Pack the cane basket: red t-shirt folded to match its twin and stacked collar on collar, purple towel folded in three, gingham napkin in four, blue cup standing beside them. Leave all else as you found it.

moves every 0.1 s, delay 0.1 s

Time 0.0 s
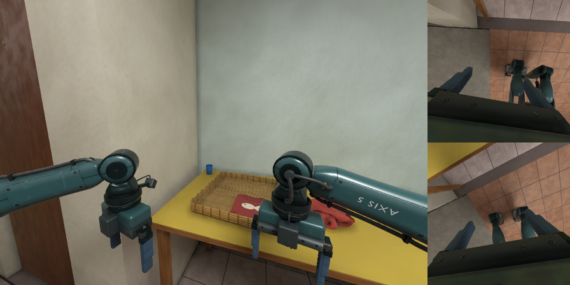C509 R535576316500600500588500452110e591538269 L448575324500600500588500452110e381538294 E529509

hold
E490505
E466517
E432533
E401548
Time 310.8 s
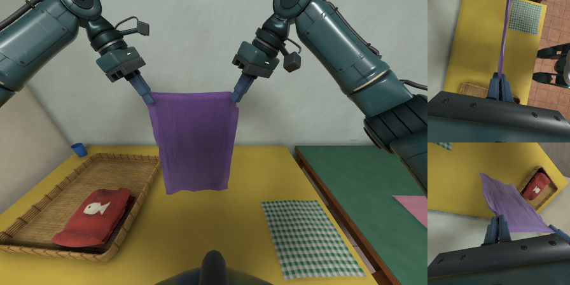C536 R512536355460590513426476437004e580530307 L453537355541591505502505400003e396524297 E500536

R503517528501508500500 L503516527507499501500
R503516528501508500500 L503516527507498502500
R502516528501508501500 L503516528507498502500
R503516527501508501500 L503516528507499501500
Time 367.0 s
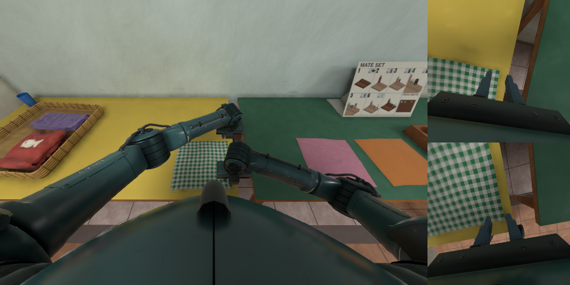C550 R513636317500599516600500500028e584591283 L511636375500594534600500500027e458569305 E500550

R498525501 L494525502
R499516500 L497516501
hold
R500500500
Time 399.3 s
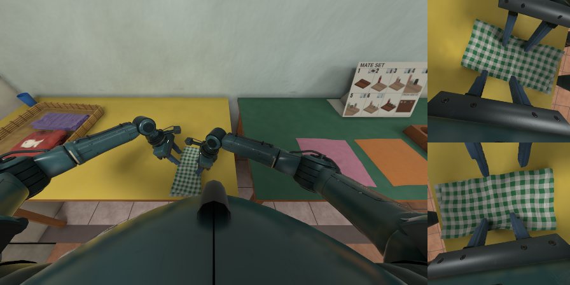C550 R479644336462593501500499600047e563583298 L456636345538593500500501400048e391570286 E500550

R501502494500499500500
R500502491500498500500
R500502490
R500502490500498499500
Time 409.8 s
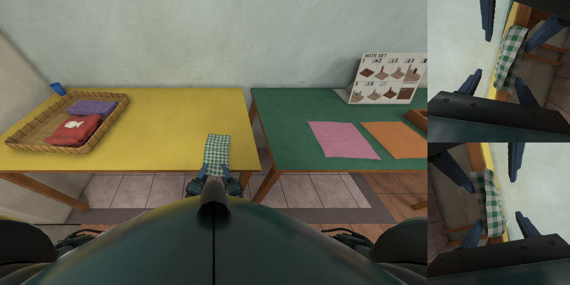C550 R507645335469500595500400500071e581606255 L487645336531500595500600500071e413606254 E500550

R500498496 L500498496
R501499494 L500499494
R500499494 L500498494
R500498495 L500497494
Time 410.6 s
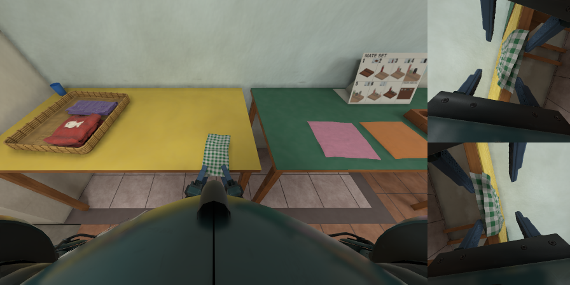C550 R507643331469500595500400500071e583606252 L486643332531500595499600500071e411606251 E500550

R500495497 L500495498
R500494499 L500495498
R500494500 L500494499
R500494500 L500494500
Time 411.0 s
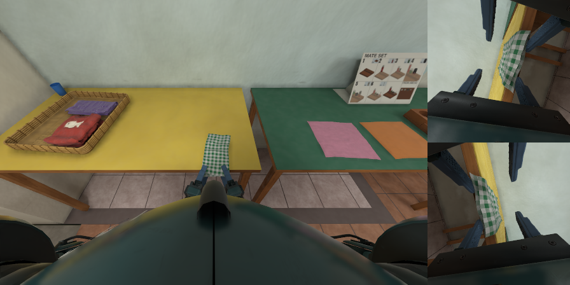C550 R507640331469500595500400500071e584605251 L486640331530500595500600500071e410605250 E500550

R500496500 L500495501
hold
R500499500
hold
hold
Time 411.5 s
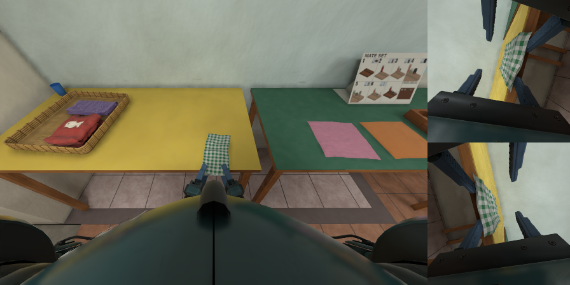C550 R507639331469500595500400500071e585605251 L486639331530500595500600500071e410605250 E500550

R500502501499500500492 L500502500500500500492
R500503501499500500485 L500503500500500500485
R500504501 L501504500
R500504500500500500488 L501504500500500500488
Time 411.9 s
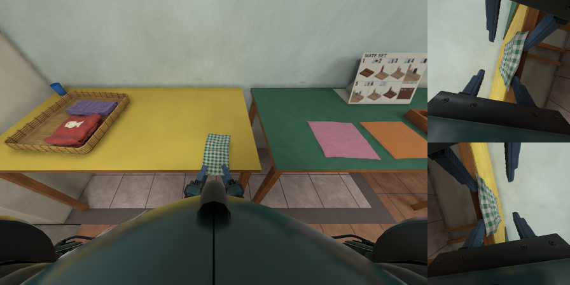C550 R507640331469501595500400501056e585605251 L486640331530500595500600500056e410605250 E500550

R500504500 L500504500
R500504500500500500493 L500503500500501500492
R500503500 L500503500
R500503500500500500492 L500504500500500500492
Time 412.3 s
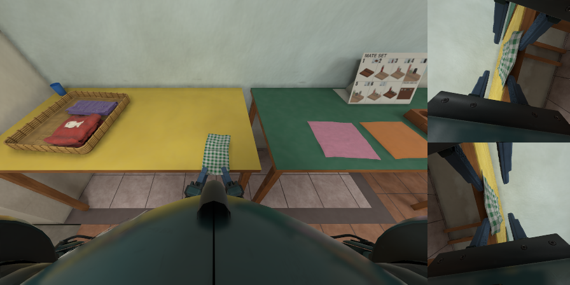C550 R507642331469501595500400501041e584606251 L487642331531500595500600500040e410606251 E500550

R501504501 L500504500
R501504501500500500492 L500504500500500499492
R500504500 L500504500
R499503500 L501504500500500500500
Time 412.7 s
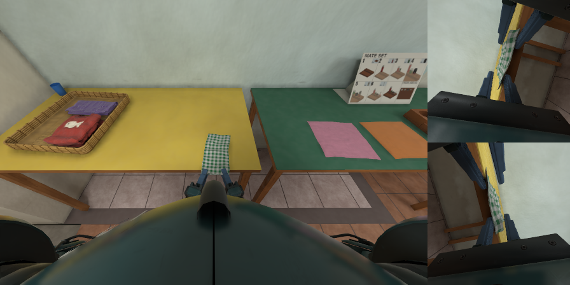C550 R507644331469501595500400501024e583606252 L486643331531500595500600500024e411606251 E500550

R500502500
R500501500
L499500500
hold
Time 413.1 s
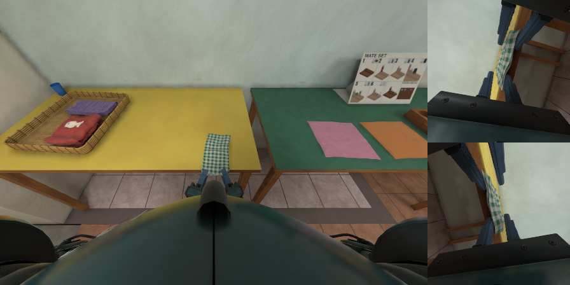C550 R507644331469501595500400501024e583606252 L487644331531500595500600500024e412606251 E500550

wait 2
R500499501 L500499501
R500498503 L500498503
R500496504501499500500 L500497505
R500496504501499499497 L500496505499500500497
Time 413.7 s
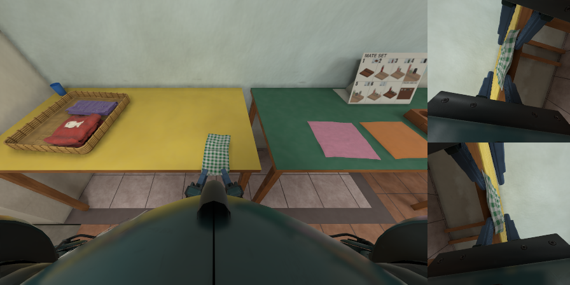C550 R507644332469500595500400501024e583606252 L487643332531500595500600500024e412606252 E500550

R500496504 L500495504
R500495503500500500500 L500495503
R500495503500500500497 L500495503500499500497
R501496504 L500496504
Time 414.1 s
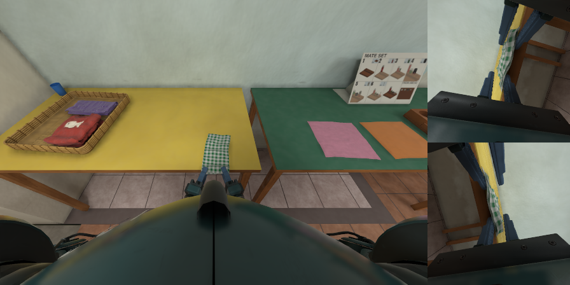C550 R507642333468500595500400500021e584605253 L487642334531501595500600499021e411606252 E500550

R501496505 L500497504500500500500
R501495506 L500497504
R500500500500500500500 L500501499
R501500500501500500500
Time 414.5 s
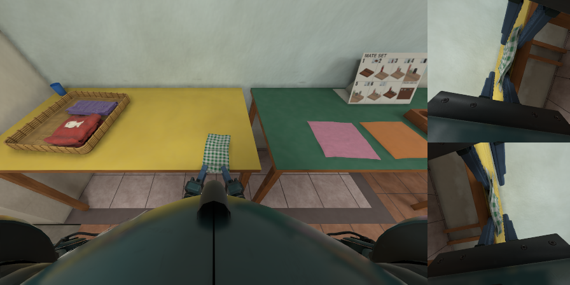C550 R507641334468501595499400501019e584605253 L486640335530501595500600499018e411605252 E500550

hold
R500500500
hold
hold
R500501501501501501494 L500501500500500500494
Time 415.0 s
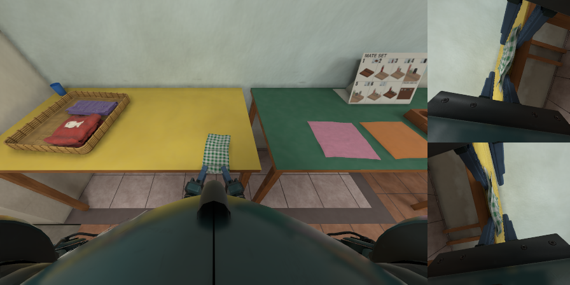C550 R507641333468501595499400500018e584605253 L487641335531501595500600499018e411606252 E500550

R500501501501501501490 L500501500501500500490
R500501501 L501502500
R500500501500501500491 L500502500500500500492
L500502500
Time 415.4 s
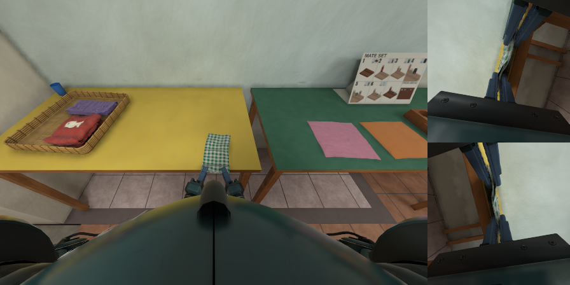C550 R507642333469500595500400500003e583605253 L487641334531500595500600500003e412606252 E500550

R500502500
L500501500
hold
hold
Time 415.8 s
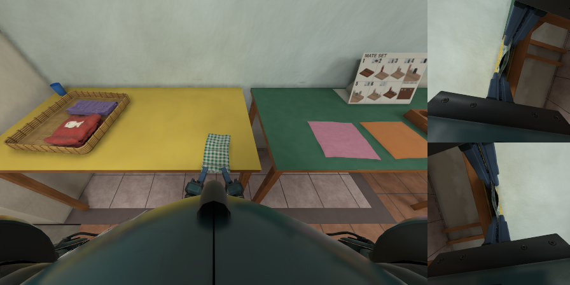C550 R507642334470500595500400500002e583606253 L487642335531500595500600500002e412606252 E500550

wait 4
R500490501496500500500 L500491502497501500500
R500481502493500500500 L499481503493501500500
R500477502491500500500 L499476502491500501500
R500476503490500501500 L499476502491500501500
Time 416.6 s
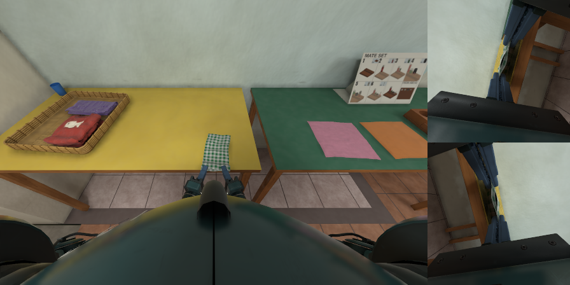C550 R507638334470505595500400505002e585605251 L487638335531505595500600495002e409605252 E500550

R499474507489501501500 L499475507490501500500
R498474510489502500500 L498474512488502500500
R498473512488502500500 L498473514488503500500
R498473512487502500500e502493523 L498473513488503500500e484483528
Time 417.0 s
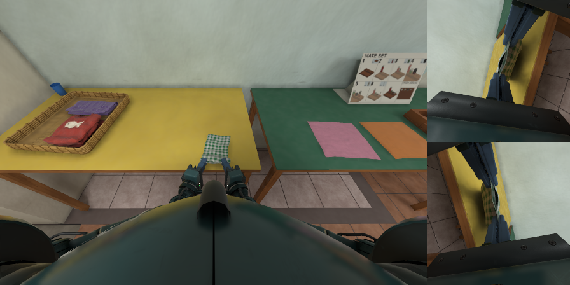C550 R507626337471521593501403523002e589603254 L486626339532522592499597477002e403601255 E500550

R497473512487502500500e500493527 L498473513487503501500
R496475511487503500500e496494527 L498474513487503501500
R493474511489504501500 L495475513488504501500
R490474511490504502500 L491476513490505501500
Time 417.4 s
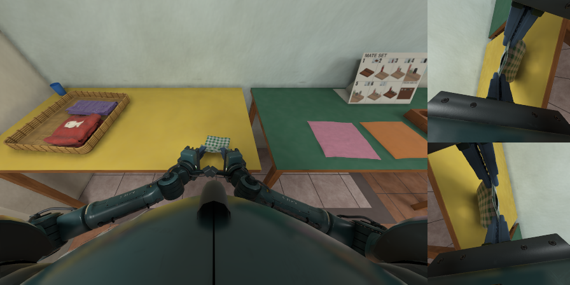C550 R506616342474536589502408538002e588600262 L485615344535536586498593462002e398594265 E500550

R488475511490504502500 L489476513490505501500
R487475511490504501500 L489476514490505502500
R487475511490505501500 L489476515490505502500
R488475511491505501500 L489476514490505502500
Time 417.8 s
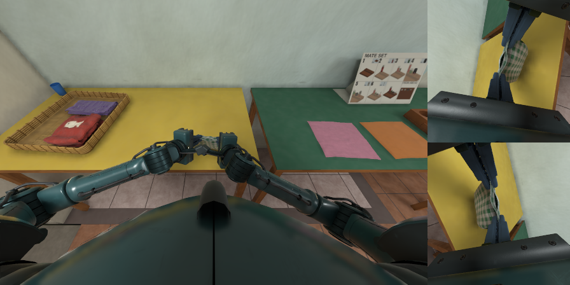C550 R500603347479550584507415552002e576599276 L480603351540550576492585448002e390578278 E500550

R488474511491505501500 L488476514490505502500
R488474511491504502500 L489476514490505501500
R488474511491505502500 L489475514491505501500
R488474511491505501500 L488475514491505502500
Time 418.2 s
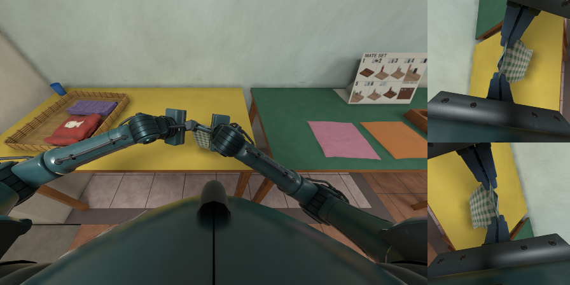C550 R496594352483560579512422562002e567596284 L476594356544560567488578438002e387568283 E500550

R485475509492505501500 L486476513491505502500
R482475508493505502500 L483476512492505502500
R480475507493506503500 L481477511493505502500
R480475507493506503500 L481477511493505503500
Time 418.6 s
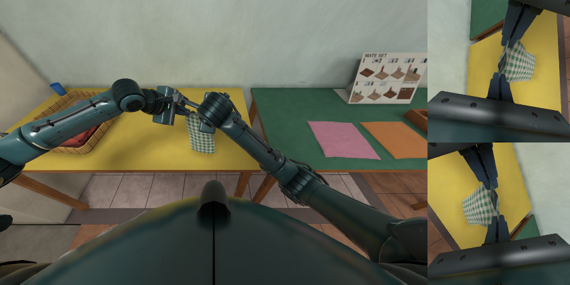C550 R488581356488569571520432570002e549587295 L469581363547570554480568430002e384556288 E500550

R479475507494505502500 L481476511493506503500
R480475508494505502500 L482475512493506503500
R480475507493505502500e473470514 L482476511494505502500
R481477506494505502500e481467515 L483477510494505502500
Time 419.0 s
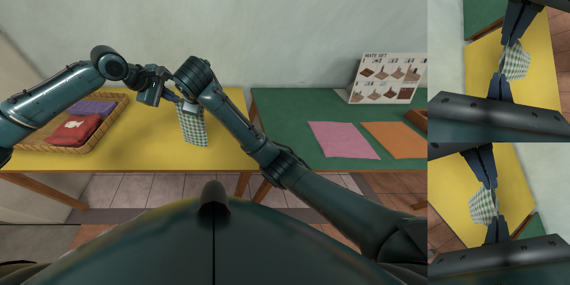C550 R480571359491576564528440575002e536575301 L461571367549576543472560425002e386549291 E500550

R488485504497503502500e491477510 L489486506
R496495502499501501500
L500500500
hold
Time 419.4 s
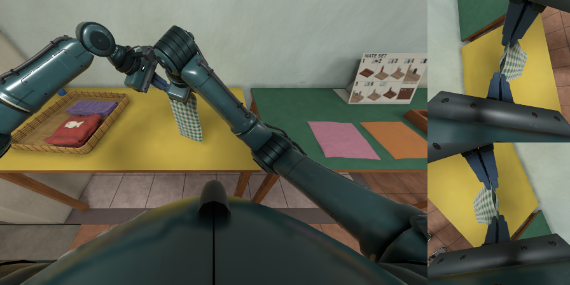C550 R475566361492579561532444576002e533570304 L457566369549578538468557424002e386547293 E500550

hold
hold
hold
hold
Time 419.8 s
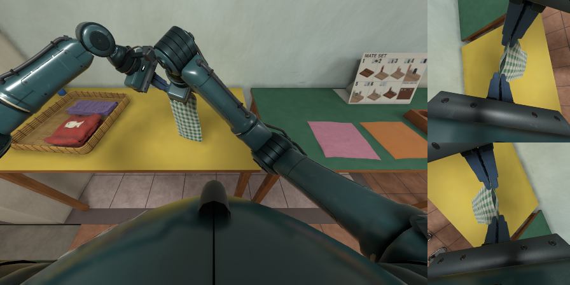C550 R475566361492578561532444576002e533570304 L457566369549578538469557424002e386547293 E500550

hold
hold
hold
hold
hold
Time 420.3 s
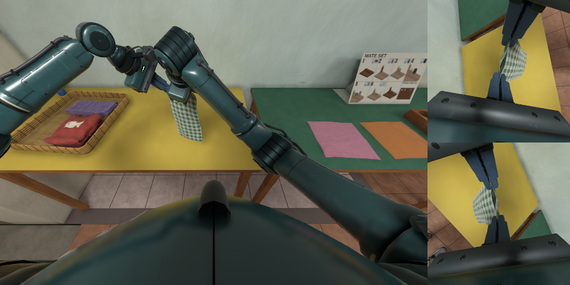C550 R475566361492578561532444576002e533570304 L457566369549578538469557424002e386547293 E500550

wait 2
B501502500
B502504501
B504507503
B506510504
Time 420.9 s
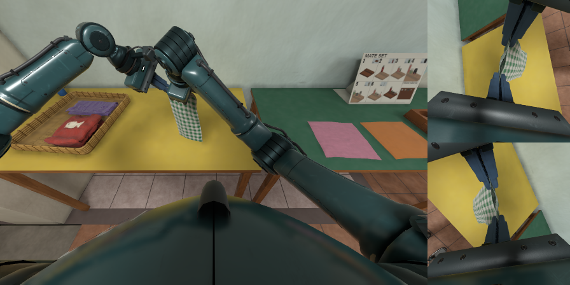C550 R475566361492578561532444576002e533570304 L457566369549578538469557424002e386547293 E500550

B507513504
B508516504
B510518505
B511521507
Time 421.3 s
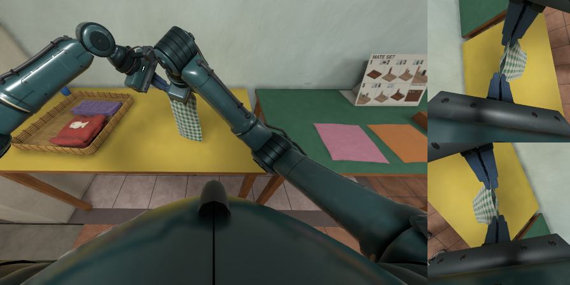C550 R475566361492578561532444576002e533570304 L457566369549578538469557424002e386547293 E500550

B513523508
B514525508
B515527508
B516530509
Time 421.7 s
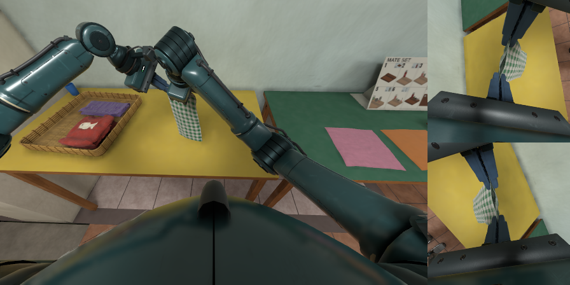C550 R475566361492578561532444576002e532570305 L457566369549578538469557424002e385547293 E500550

B517532510
B518534511
B519535511
B520536511
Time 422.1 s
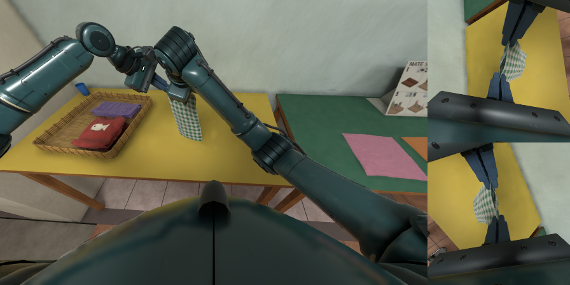C550 R475566361492578561532444576002e533570304 L457566369549578538469557424002e386547293 E500550

B520537511
B521539512
B521540512
B522540513
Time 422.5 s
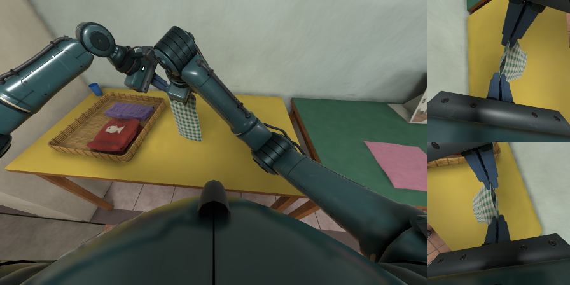C550 R475566361492578561532444576002e531570305 L457566369549578538469557424002e384547293 E500550

B522540513
B522541513
B521541512
L500500500 B521541512
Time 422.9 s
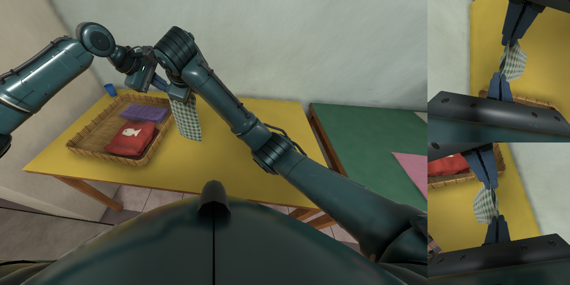C550 R475566361492579561532444576002e533570304 L457566369549578538469557424002e386547292 E500550

B522540513
B522539513
B521539512
B520538511
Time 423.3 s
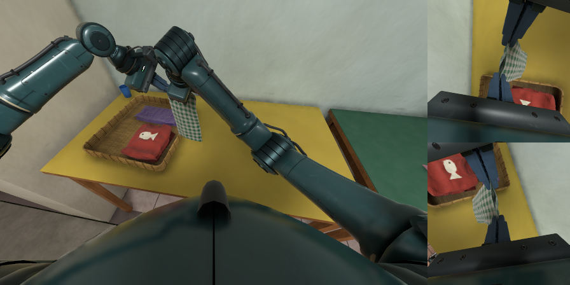C550 R475566361492578561532444576002e533570304 L457566369549578538469557424002e386547293 E500550

B519536511
B519534511
B518533511
B517532510
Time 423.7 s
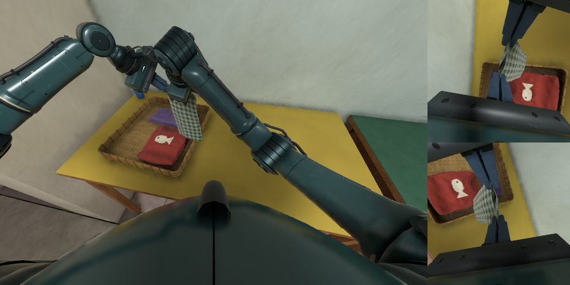C550 R475566361492578561532444576002e531570305 L457566369549578538469557424002e384547293 E500550

B516530509
B515528508
B514525508
B513523507
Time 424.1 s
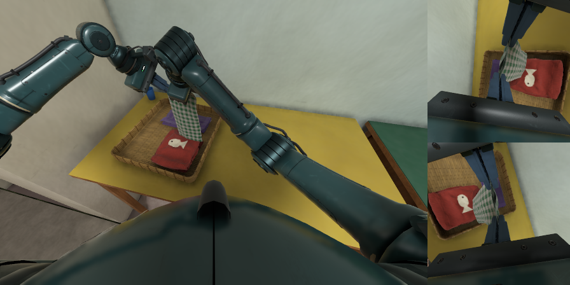C550 R475566361492579561532444576002e533570304 L457566369549578538469557424002e387547293 E500550

B511520507
B510518506
B508516505
B507513504
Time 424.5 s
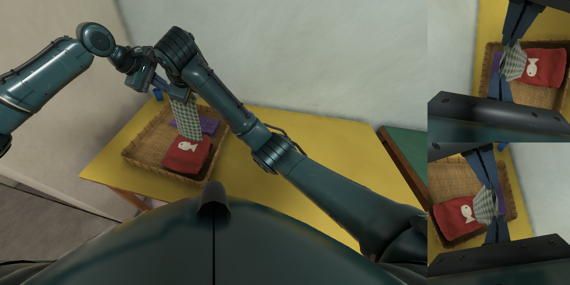C550 R475566361492578561532444576002e532570304 L457566369549578538469557424002e386547293 E500550

B505510503
B504507502
B503504501
hold
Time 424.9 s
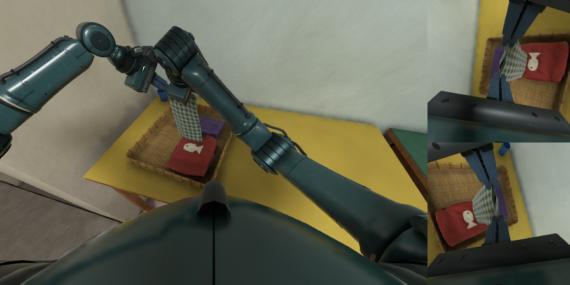C550 R475566361492579561532444576002e533570304 L457566369549578538469557424002e386547293 E500550

B500501500
hold
B501502501
B502503501
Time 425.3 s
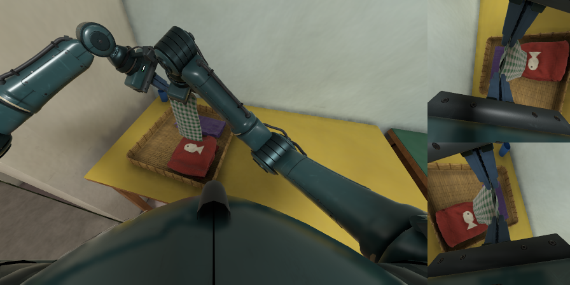C550 R475566361492578561532444576002e533570304 L457566369549578538469557424002e386547293 E500550

B503504501
B503505502
B503506502
B503506502
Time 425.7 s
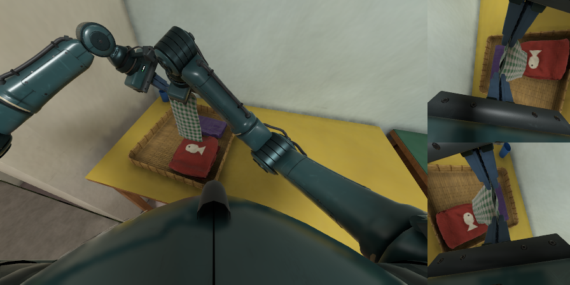C550 R475566361492578561532444576002e533570304 L457566369549578538468557424002e386547293 E500550

B503506502
B504507502
B504508502
B504508503
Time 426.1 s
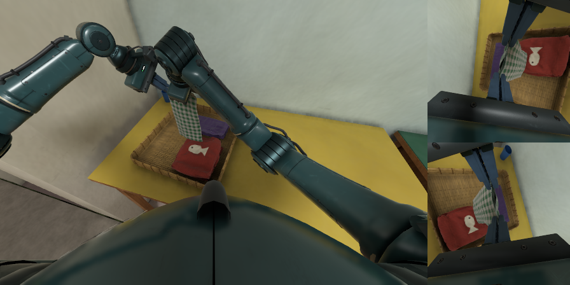C550 R475566361492578561532444576002e533570304 L457566369549578538468557424002e386547293 E500550

B505509503
B505509503
B505509503
B505509503
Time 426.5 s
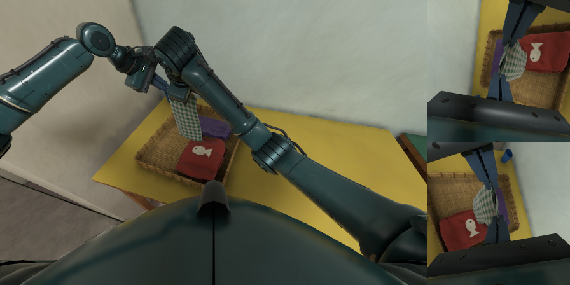C550 R475566361492579561532444576002e533570304 L457566369549578538469557424002e386547293 E500550

B505510503
B505510503
B506509503
B506509503
